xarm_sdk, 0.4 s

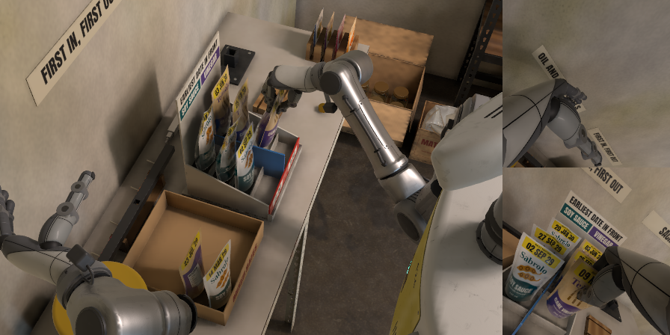R 508 -534 214, 33 0 -95, 94 1 33, 1, tips 16 35 135, 25 52 135, 7 52 136, -11 52 132. L 620 92 640, 43 -90 2, -88 -42 24, 104, tips 9 10 133, 25 -112 135, 7 -113 135, -11 -113 131. Base. Camera 199 435 1294, 21 -57 -79, -94 -35 0
right.set_servo_cartesian([508.3, -533.6, 214.0, 160.9, 0.2, 90.7])
right.set_gripper_position(10)
right.move_thumb(15.9, 34.8, 134.9)
right.move_index(25.3, 52.3, 135.1)
right.move_middle(6.8, 52.2, 136.1)
right.move_ring(-11.4, 52.2, 131.5)
left.set_servo_cartesian([620.2, 91.6, 639.9, 85.1, -75.9, 30.5])
left.set_gripper_position(850)
left.move_thumb(8.8, 9.9, 133.1)
left.move_index(24.9, -112.5, 134.8)
left.move_middle(6.5, -112.5, 135.3)
left.move_ring(-11.4, -113.2, 131.3)
base.move(0.0, 0.0, 0.0)

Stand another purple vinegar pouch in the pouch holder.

right.set_servo_cartesian([518.5, -532.7, 189.1, 160.7, 0.2, 90.7])
right.set_gripper_position(0)
right.move_thumb(16.9, 45.9, 132.1)
right.move_index(23.9, 47.5, 133.5)
right.move_middle(6.4, 48.5, 134.2)
right.move_ring(-11.3, 51.9, 131.2)
left.set_servo_cartesian([620.3, 91.9, 639.6, 84.8, -75.9, 30.7])
